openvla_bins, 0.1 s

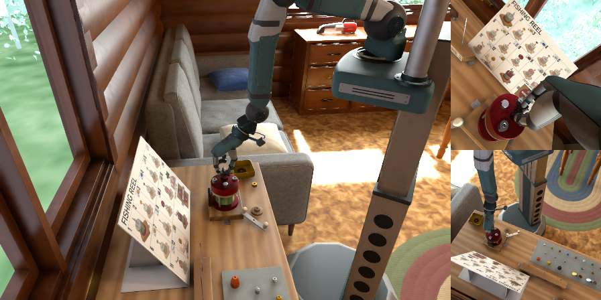R -5 72 1146, 1 84 54, -98 11 -15, 8, tips 16 30 124, 17 60 126, 7 45 63. Base. Camera 839, -1 -84 -54

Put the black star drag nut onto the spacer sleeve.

128 128 128 128 128 128 0 126 122 130 127 134 130 128 128 128 128 128 128
